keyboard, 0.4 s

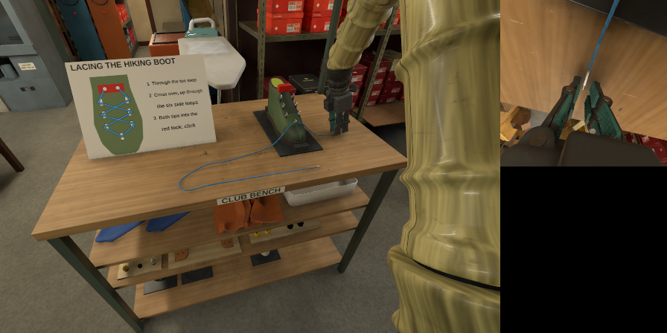R 333 439 766, 26 96 7, -26 0 97, 18. Camera 470, 0 63 77, 100 0 0

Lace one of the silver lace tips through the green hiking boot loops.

> a22 r3 s6 k4 j16
